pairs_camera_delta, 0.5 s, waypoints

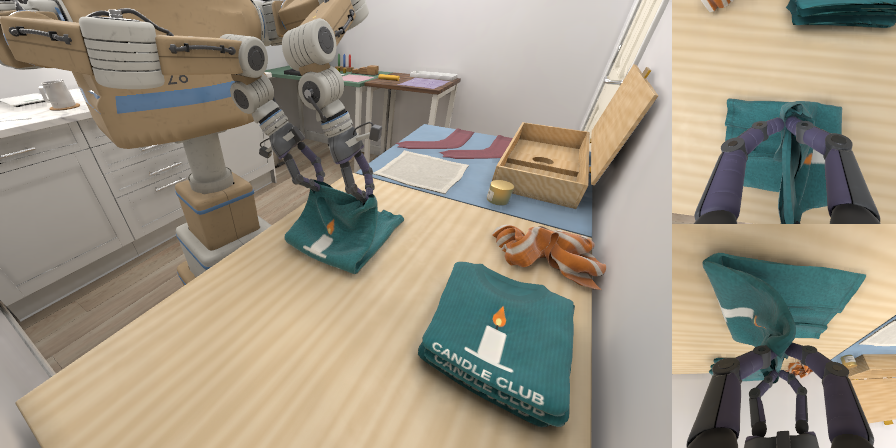R -43 -94 722, 56 76 34, 42 -61 68, 1, tips 0 -10 143, 0 8 143. L 67 -62 674, 40 83 38, -47 54 -70, 0, tips 0 10 145, 0 -7 144. Base. Camera 468, -1 -82 -57

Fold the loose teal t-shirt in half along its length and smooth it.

R: position x=+1 y=-1 z=+1 rotation rx=-0.1 ry=+0.0 rz=+0.0 grip=-1 thumb thumb_x=+0 thumb_y=+21 thumb_z=-12 index index_x=+0 index_y=-29 index_z=-18 | L: position x=+1 y=-1 z=+1 rotation rx=-0.1 ry=+0.0 rz=+0.0 grip=-1 thumb thumb_x=+0 thumb_y=-11 thumb_z=-5 index index_x=+0 index_y=+13 index_z=-5 | base forward=-12 left=+53 turn_left=+0.0
